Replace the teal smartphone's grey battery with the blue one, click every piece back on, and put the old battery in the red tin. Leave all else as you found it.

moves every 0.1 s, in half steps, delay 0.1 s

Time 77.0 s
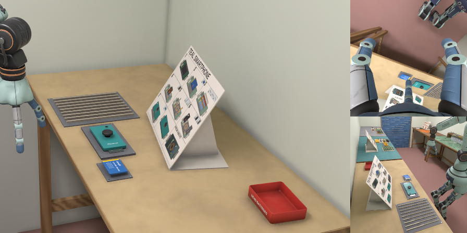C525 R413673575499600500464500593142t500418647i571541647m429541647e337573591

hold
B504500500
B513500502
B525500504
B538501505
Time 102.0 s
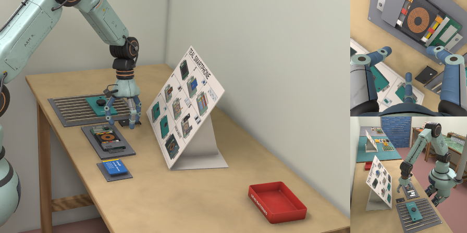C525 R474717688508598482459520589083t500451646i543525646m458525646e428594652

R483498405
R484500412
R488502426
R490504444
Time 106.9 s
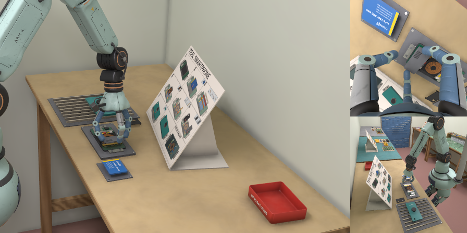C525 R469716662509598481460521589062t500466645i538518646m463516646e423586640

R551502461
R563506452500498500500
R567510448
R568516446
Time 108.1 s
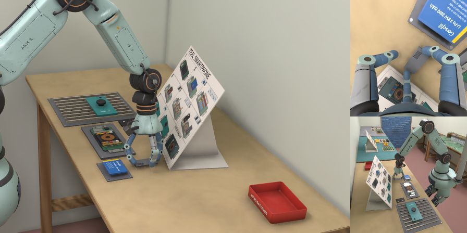C525 R495724642508598481459520589062t500466645i538518646m462516646e440595635

Ri505507500m494508500
Rm495506500
R500500500m498503500
hold
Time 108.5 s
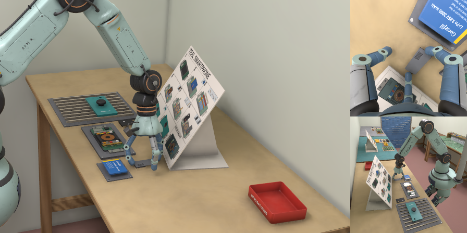C525 R495725641508598481459520589082t500451647i542524647m457524646e440595635

hold
R500492500
R498484502t500504500i496498500m504498500
R488478514i495497500m505497500
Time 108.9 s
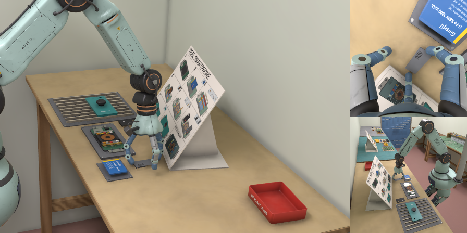C525 R495724641508598481459520589082t500451647i543525646m457525646e440595635

R475474527i497498500m503498500
R459474549t500504500i496497500m504497500
R444480568t500501500i500499500m500500501
R434486578
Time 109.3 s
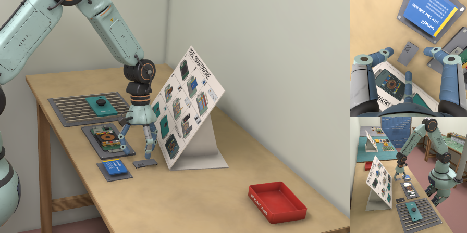C525 R488719649508598481459520589072t500456647i538522647m462522646e434591636

R432490580t500499500i501501500m499501500
R430494582
R430498580
R434500578
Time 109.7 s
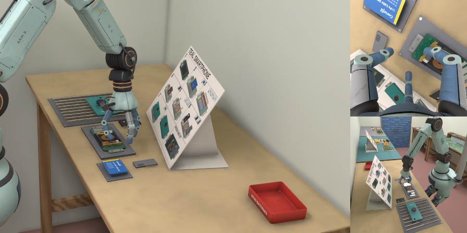C525 R472717669509598481459521589073t500455647i539522647m461522647e425589644

R436504576
R446506565
R459508551
R475508529
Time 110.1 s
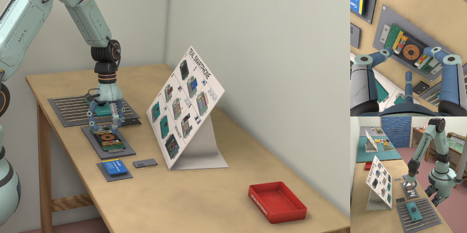C525 R460718683509598481459521589073t500455647i539522647m461523647e422590651

R486506514
R496504504
hold
hold
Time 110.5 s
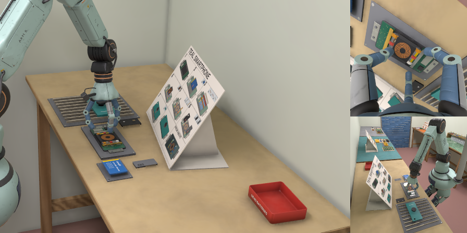C525 R458718685508598481459521589073t500455647i539522647m461523647e421590652

R500500500
R500502500
R500510500
R502518498500502500500
R502518498
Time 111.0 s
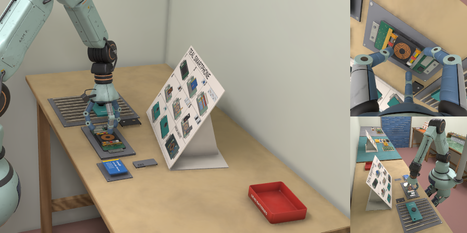C525 R458720685508598481459521589073t500455647i539522647m461523647e422591652

R500512500t500506500i495497500m505497500
Rt500512500i490494500m510494500
R498502502t500512500i490494500m510494500
Rt500502500i498499500m502499500
